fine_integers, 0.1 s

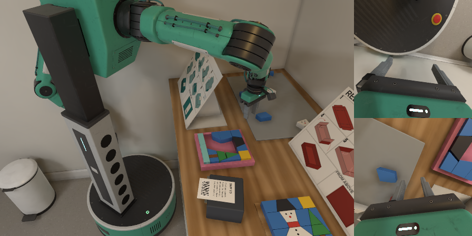R 280 -604 929, -1 0 -100, -94 34 1, 42. L 84 241 467, -1 0 -100, -64 77 0, 110. Base. Camera -564 -813 1593, 63 45 -63, 55 -83 -5
27993,-60391,92938,17923,-25667,-136,4246,8450,24093,46698,10736,-29425,-8,11000,0,0,0

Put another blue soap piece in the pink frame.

34191,-58733,92927,21065,-23250,-65,4246,8482,24113,46722,10738,-29426,-3,11000,3,0,-1
